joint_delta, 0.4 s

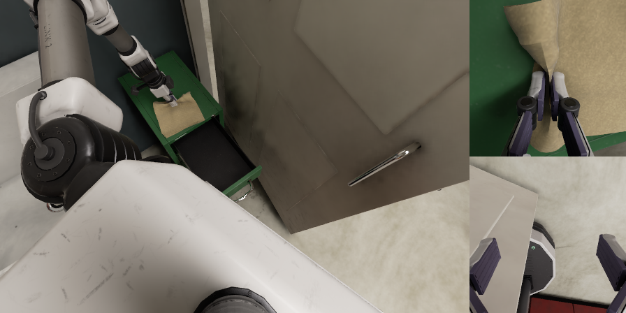R joints 113 0 94 0 -19 0, 563 -247 763, 0 0 -100, 0 -100 0, 96. L joints 103 57 89 5 -9 -106, 401 566 646, 16 -14 -98, -69 -72 -1, 6. Torso joints 634. Camera 101 37 1421, 30 23 -93, 60 -80 0

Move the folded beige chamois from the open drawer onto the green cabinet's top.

R500500501500501500500 L448413368430382305501
